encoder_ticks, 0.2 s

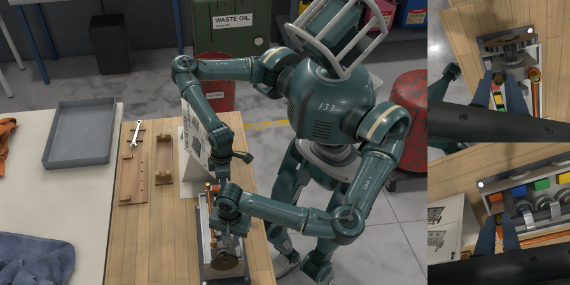R joints 101 35 -107 115 -86 77 -64, 390 -108 177, 0 0 -100, 61 79 0, 12. L joints 77 21 -74 80 -103 98 88, 517 79 176, -1 -2 -100, 52 -85 1, 21. Torso joints 434. Base. Camera 968 645 1257, -43 -59 -68, -78 63 -5
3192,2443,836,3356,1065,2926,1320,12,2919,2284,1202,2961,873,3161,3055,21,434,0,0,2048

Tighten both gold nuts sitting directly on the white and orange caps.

3202,2441,825,3355,1072,2917,1640,0,2908,2280,1219,2962,855,3174,3355,21,433,0,0,2048
